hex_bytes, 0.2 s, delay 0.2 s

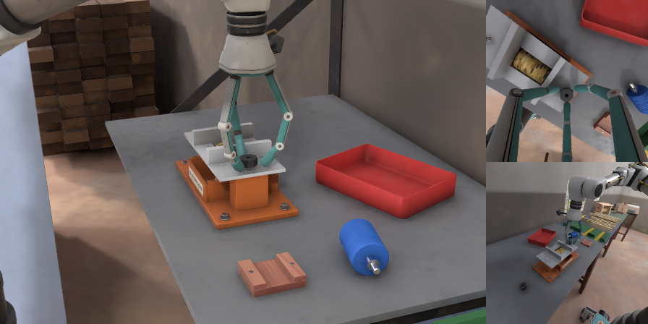R 2 404 989, 0 100 0, 42 0 -91, 36, tips 0 -24 199, 21 12 199, -21 13 200. Camera 1297, -1 38 92, 100 2 0

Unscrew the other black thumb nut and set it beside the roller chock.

800800800800800800D2C8008418007C67EB7FF83D7DB7F8
